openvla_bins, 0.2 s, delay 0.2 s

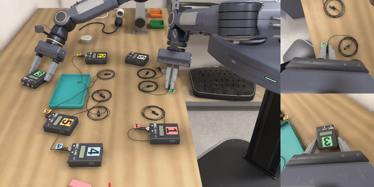R -371 -69 1077, -39 92 -11, -84 -31 44, 70. L 104 -29 1023, -15 98 15, -94 -19 27, 7. Camera 586, 0 -81 -58

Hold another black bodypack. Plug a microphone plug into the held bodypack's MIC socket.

129 128 128 128 127 127 163 128 128 128 128 128 128 0
